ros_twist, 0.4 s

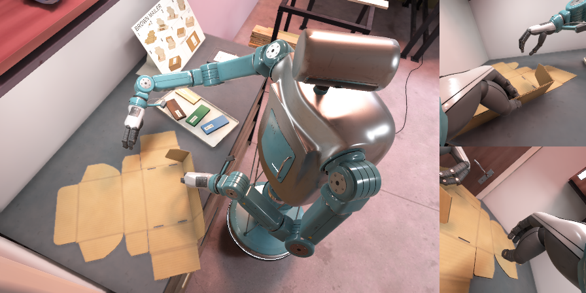R 620 -183 102, 34 43 -84, 31 79 53, 28, tips 15 26 124, 21 68 125, 4 69 125. L 435 -23 55, 12 -56 -82, -97 10 -21, 0, tips 13 -33 123, 20 -44 122, 5 -47 123. Base. Camera 499 443 957, -19 -52 -83, -96 26 5

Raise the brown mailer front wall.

right_twist: {linear: {x: 0.047, y: -0.036, z: -0.128}, angular: {x: -0.02, y: -0.55, z: 0.31}}
right_gripper: {position: 0.028}
right_thumb: {thumb_x: 0.000, thumb_y: 0.000, thumb_z: 0.000}
right_index: {index_x: 0.000, index_y: 0.000, index_z: 0.000}
right_middle: {middle_x: 0.000, middle_y: 0.000, middle_z: 0.000}
left_twist: {linear: {x: -0.001, y: 0.000, z: 0.109}, angular: {x: 0.00, y: 0.00, z: 0.00}}
left_gripper: {position: 0.000}
left_thumb: {thumb_x: 0.000, thumb_y: 0.000, thumb_z: 0.000}
left_index: {index_x: 0.000, index_y: 0.000, index_z: 0.000}
left_middle: {middle_x: 0.000, middle_y: 0.000, middle_z: 0.000}
cmd_vel: {linear: {x: 0.000, y: 0.000}, angular: {z: 0.000}}
